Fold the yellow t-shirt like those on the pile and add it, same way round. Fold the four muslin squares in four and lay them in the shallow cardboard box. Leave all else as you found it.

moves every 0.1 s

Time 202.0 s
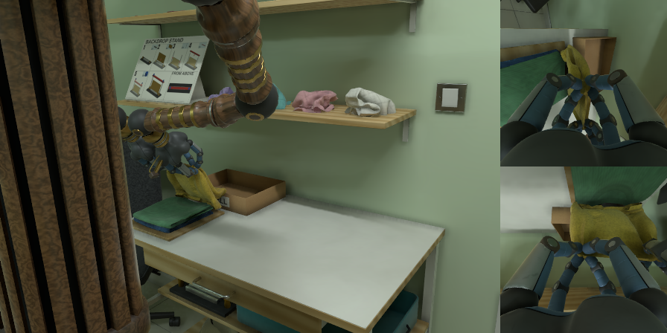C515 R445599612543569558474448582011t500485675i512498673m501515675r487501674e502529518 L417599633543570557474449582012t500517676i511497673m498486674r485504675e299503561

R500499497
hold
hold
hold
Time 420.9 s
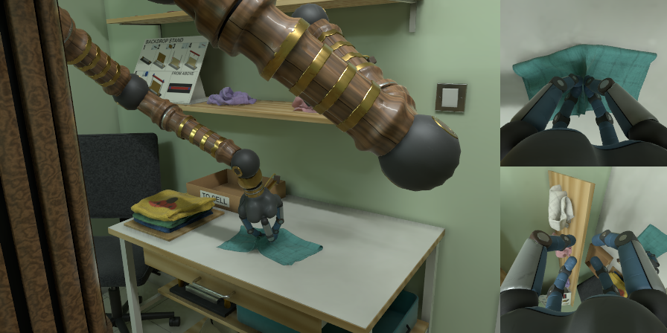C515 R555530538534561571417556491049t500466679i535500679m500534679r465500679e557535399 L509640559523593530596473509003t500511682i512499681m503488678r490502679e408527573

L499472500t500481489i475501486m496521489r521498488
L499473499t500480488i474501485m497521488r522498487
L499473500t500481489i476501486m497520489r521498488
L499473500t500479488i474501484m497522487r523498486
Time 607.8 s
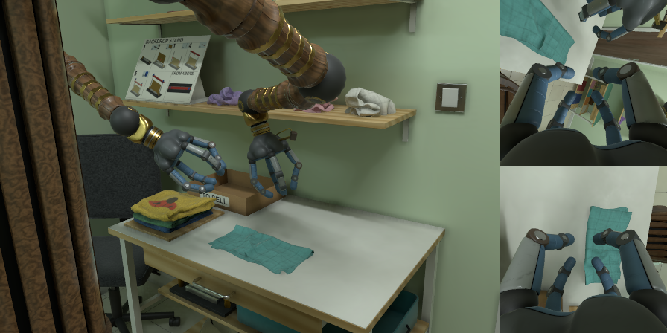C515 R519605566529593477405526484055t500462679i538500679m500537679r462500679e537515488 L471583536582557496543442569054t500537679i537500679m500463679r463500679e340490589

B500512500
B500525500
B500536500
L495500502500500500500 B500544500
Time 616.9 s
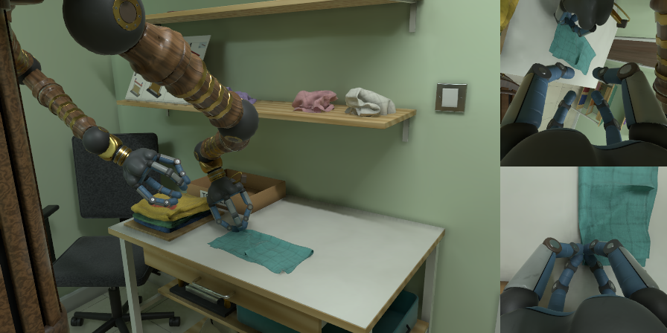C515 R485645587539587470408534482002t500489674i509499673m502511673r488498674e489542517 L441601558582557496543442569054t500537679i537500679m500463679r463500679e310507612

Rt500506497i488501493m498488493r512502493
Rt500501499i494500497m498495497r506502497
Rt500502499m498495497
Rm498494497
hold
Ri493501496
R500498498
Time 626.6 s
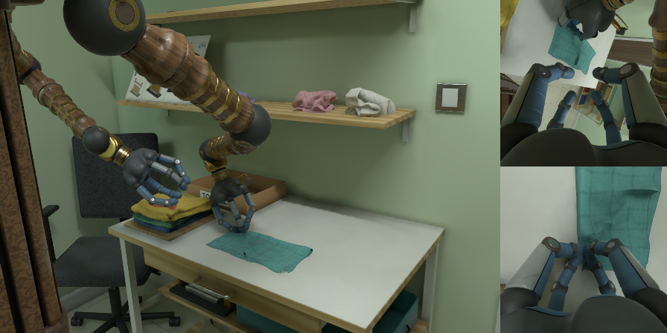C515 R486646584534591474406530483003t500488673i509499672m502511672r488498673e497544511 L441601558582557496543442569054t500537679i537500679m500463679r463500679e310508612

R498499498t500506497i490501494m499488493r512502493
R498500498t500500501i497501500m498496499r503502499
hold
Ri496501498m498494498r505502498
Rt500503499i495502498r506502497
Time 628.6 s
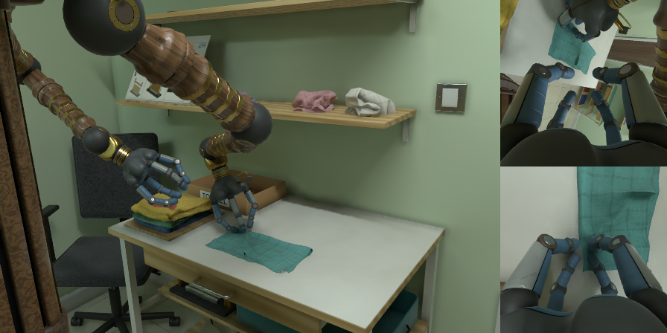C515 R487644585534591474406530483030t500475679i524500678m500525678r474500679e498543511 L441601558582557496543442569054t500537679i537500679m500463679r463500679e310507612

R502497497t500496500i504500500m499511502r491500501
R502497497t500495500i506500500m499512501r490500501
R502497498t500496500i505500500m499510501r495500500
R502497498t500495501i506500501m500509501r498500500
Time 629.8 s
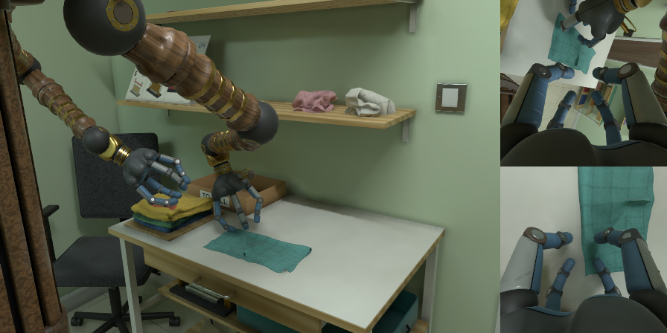C515 R489640583534591474406530483064t500458679i541500679m500542679r458500679e501542508 L441601558582557496543442569054t500537679i537500679m500463679r463500679e310507612

R502497497i504500500
R502497497t500495500i505500500m500505500r495500500
R501496496t500497500
R501496496t500495500i505500500m500505500r495500500
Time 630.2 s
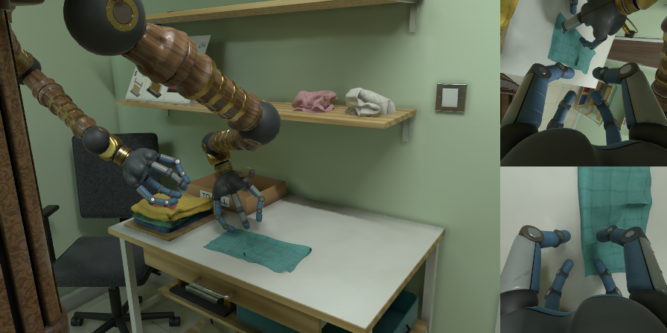C515 R489639582534591474406530483074t500453679i547500679m500547679r453500679e503542507 L441601558582557496543442569054t500537679i537500679m500463679r463500679e310507612

R501497496t500497500
R501498496t500495500i505500500m500505500r495500500
R501497496t500497500
R501497496t500495500i505500500m500505500r495500500
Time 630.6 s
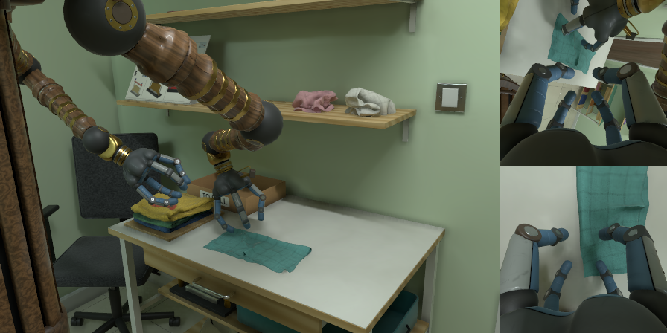C515 R490638581534591474406530483084t500448679i552500679m500552679r448500679e504542506 L441601558582557496543442569054t500537679i537500679m500463679r463500679e310507612

R501497496t500497500
R500497496t500495500i505500500m500505500r494500500
R500497495t500497500r497500500
R501498495t500495500i506500500m500505500r494500500
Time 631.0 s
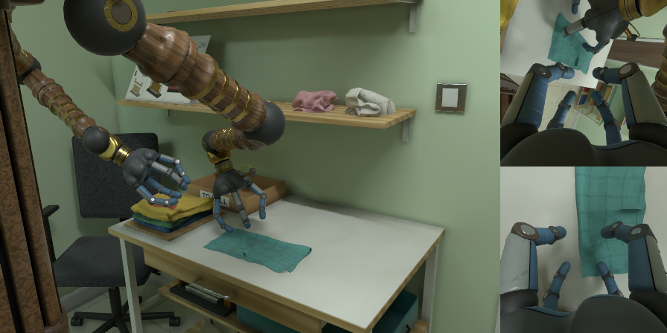C515 R490637579534591474406530483095t500443679i557500679m500557680r443500679e505542505 L441601558582557496543442569054t500537679i537500679m500463679r463500679e310507612

R501498495t500497500i503500500r497500500
R501497495t500495500i506500500m500506500r494500500
R500497495t500497500i503500500m500503500r497500500
R500498494t500494500i506500500m500506500r494500500
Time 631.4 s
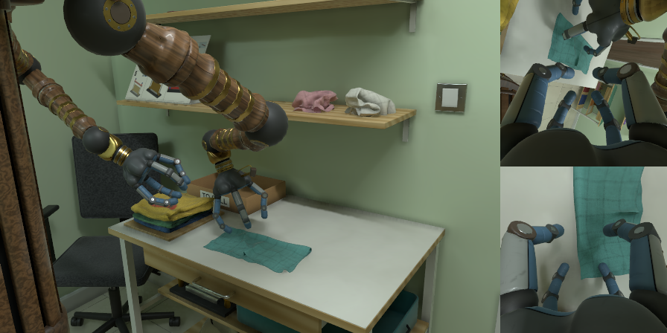C515 R490636578534591474406530483105t500438679i562500679m500562679r438500679e507542504 L441601558582557496543442569054t500537679i537500679m500463679r463500679e310507612

R500498494t500497500i503500500m500503500r497500500e502497500
R500498495t500494500i506500500m500506500r494500500
R501498495t500497500i503500500m500503500r497500500
R500499493t500494500i506500500m500506500r494500500
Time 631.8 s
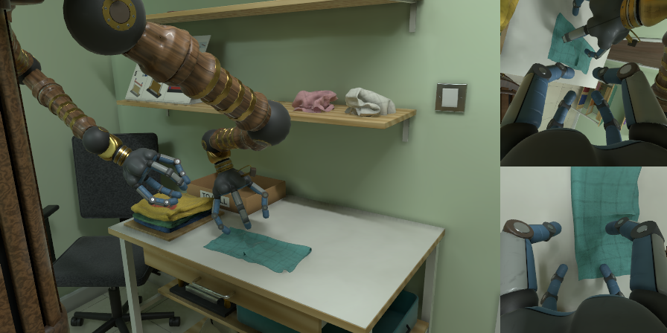C515 R490636576534591474406530483116t500432679i567500679m500567679r433500679e508542502 L441601558582557496543442569054t500537679i537500679m500463679r463500679e310507612

R500498493t500497500i504500500m500504500r496500500
R500498494t500495500i506500500m500505500r494500500
R500498495
R500499496t500497500m500504500
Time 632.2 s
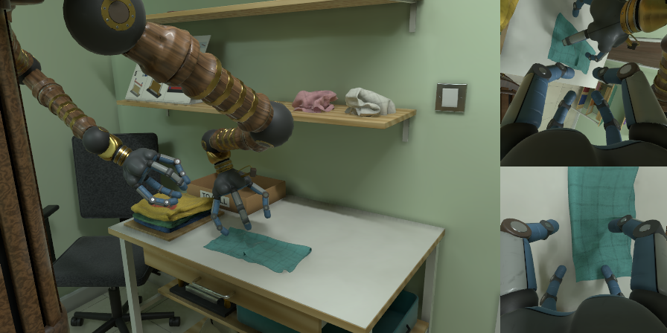C515 R490635574534591474406530483126t500427679i573500679m500572680r427500679e510542501 L441601558582557496543442569054t500537679i537500679m500463679r463500679e310507612

R500499497
hold
hold
R498500496
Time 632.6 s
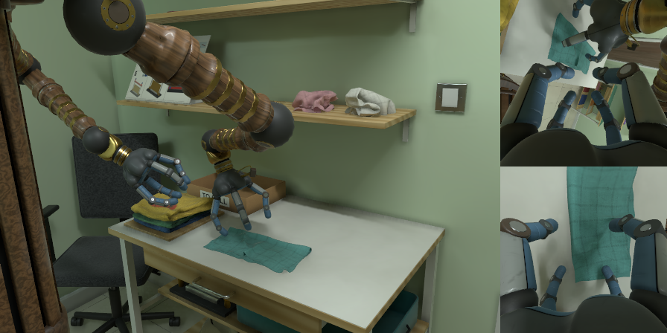C515 R490635573534591474406530483129t500426679i574500679m500575680r426500679e510542500 L441601558582557496543442569054t500537679i537500679m500463679r463500679e310507612

R496500493
R495502491
R495503491
R496505494
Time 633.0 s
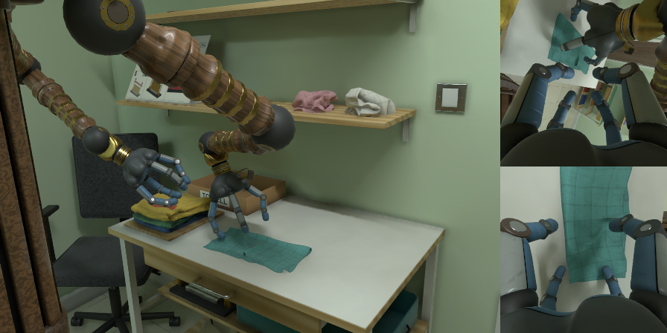C515 R488636570534591474406530483129t500426679i574500679m500575679r426500679e510544498 L441601558582557496543442569054t500537679i537500679m500463679r463500679e310507612

R499506497
R500506499
R500504499
R500502499500499500500
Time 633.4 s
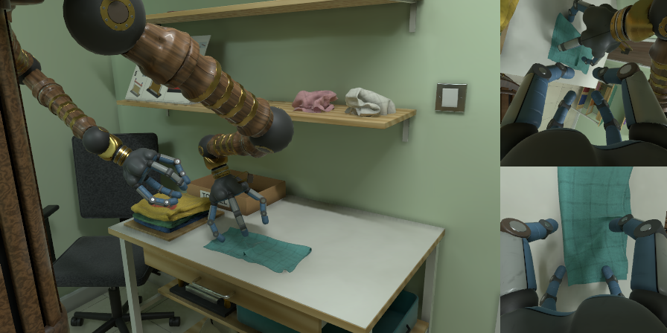C515 R488639570534591474406530483129t500426679i574500679m500575679r426500679e509545498 L441601558582557496543442569054t500537679i537500679m500463679r463500679e310507612

hold
hold
hold
R500501499
R500502499
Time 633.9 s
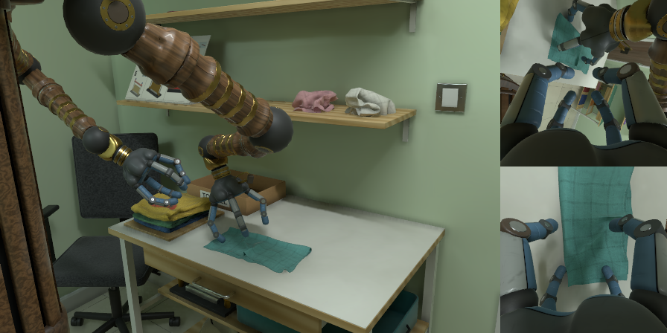C515 R488639570534591474406530482129t500426679i574500679m500574679r426500679e509545498 L441601558582557496543442569054t500537679i537500679m500463679r463500679e310507612

R500502498
R500503498m499500500r499500500
Rr498500500
Rm499501500
Rr497501500
Rm498502500
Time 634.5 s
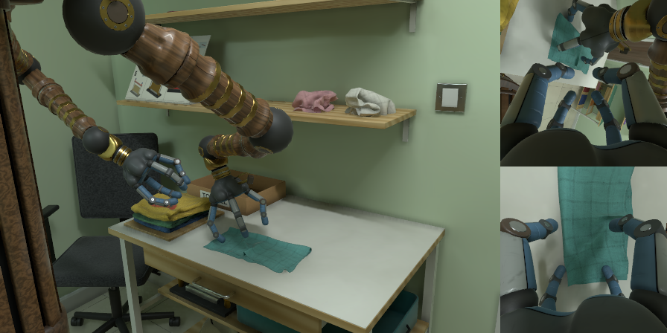C515 R488640570533591475406529482128t500426679i574500679m501574679r427499679e509545498 L441601558582557496543442569054t500537679i537500679m500463679r463500679e310507612

Rr497502500
hold
Rm498503500r496502500
hold
Rt500502500i498500500m498499500r500501500
R500503500t500504500i495500500m499495500r505501500
R500503501t500508499i489500499m499488499r512501499
R501503501t500516498i478500497m499477497r523501497
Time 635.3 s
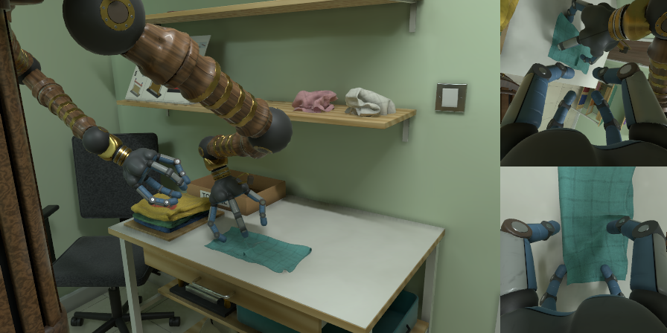C515 R488641571533591475406529482114t500432678i566500679m501566678r434500678e509545499 L441601558582557496543442569054t500537679i537500679m500463679r463500679e310507612

R501502501t500517498i477500496m499476497r524501497
R500501501t500498501i505500501m500505502r495500502
R500500501t500494501i510500502m500511502r489500502
R500500501t500494501i511500502m500512502r488500502
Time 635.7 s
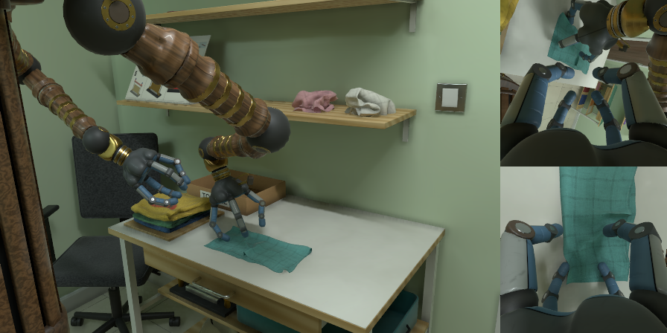C515 R488641572534591474406530482104t500436678i562500679m501560678r441500678e507545500 L441600558582557496543442569054t500537679i537500679m500463679r463500679e310507612

R500501501t500502500i501500500m499504501r496500501
R500502502m499503501r497501501
R499502502i497500500m498499501r500501501
R499502502m498499500r501501500
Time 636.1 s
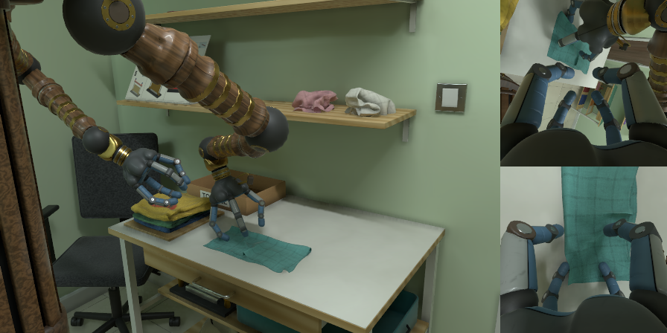C515 R488641573533591474406530482100t500438679i561500679m502559678r443499678e507545501 L441601558582557496543442569054t500537679i537500679m500463679r463500679e310507612

R500503502t500506499i490500499m498491499r508501499
R500503502t500515497i480500495m498481495r519501495
R500502501t500517496i477500494m498478494r522501494
R500500502t500519495i475500492m499475492r525500492
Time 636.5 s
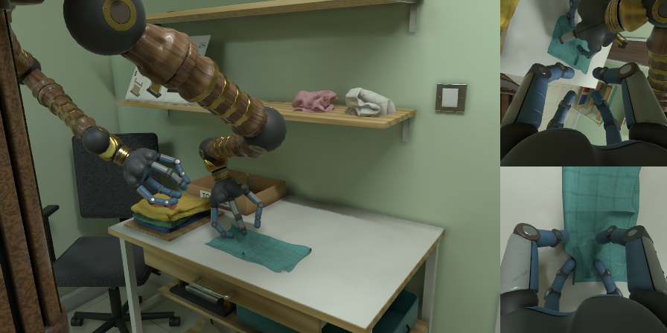C515 R488642574534591474406530482064t500455675i540500674m501538673r463500673e505545502 L441601558582557496543442569054t500537679i537500679m500463679r463500679e310507612

R500500502t500511498i487500497m499487497r513500497
R500500501t500492505i511500506m500512507r488500507
R500500501t500490506i517500508m500519509r480500509
R500500502m500515506
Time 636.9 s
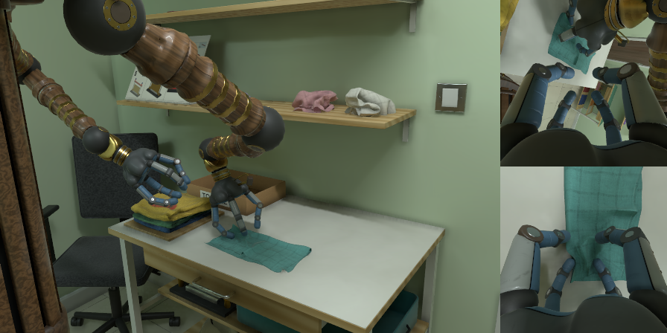C515 R488642576534591474406530482070t500452679i545500678m501542678r458500678e504545503 L441601558582557496543442569054t500537679i537500679m500463679r463500679e310507612

R500500502t500501501i503500502m500504502r496500502
R500502501t500503499i495500499m499498500r503501500
R500502501t500507498i489500497m498492498r509501498
R500502501t500511496i483500494m498485495r515501495
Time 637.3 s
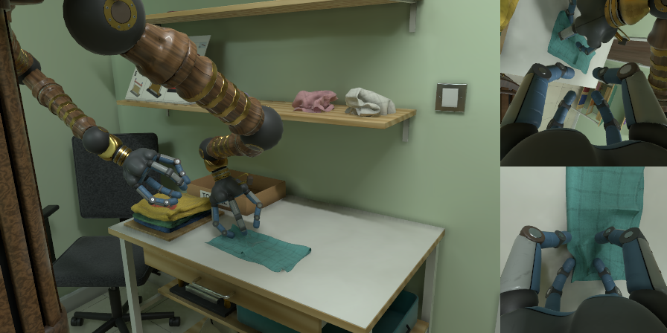C515 R488643577534591474406530482061t500457678i540500677m501538677r462500677e504545504 L441601558582557496543442569054t500537679i537500679m500463679r463500679e310507612

R500502501t500513495i481500493m499482493r518500493
R500501502t500515494i479500491m500479491r521500491
R499500502t500494503i509500505m500509505r491500505
R499499501t500494506i513500508m500514508
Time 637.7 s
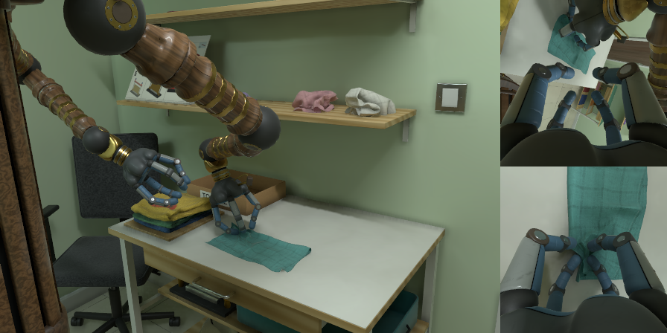C515 R487644578534591474406530482043t500465676i529500674m500528674r473500674e502545505 L441601558582557496543442569054t500537679i537500679m500463679r463500679e310507612

R500500501t500495503i507500505m500508505r492500505
R501500502t500498501i503500502m500504502r497500502
R500501502t500504500i497500501m499500502r500500502
R500502502t500502501
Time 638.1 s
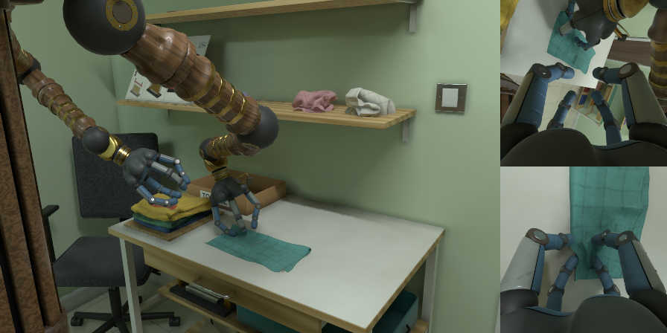C515 R487644579534591474406530482047t500464678i534500679m502531677r470499677e501544506 L441601558582557496543442569054t500537679i537500679m500463679r463500679e310507612

R500502501t500503501i496500501m498499502r501500502
R500502501t500504501i497500500m498500502
R500502502t500505500i495500500m498499502r501501502
R500503502t500506500m498499502r500501502
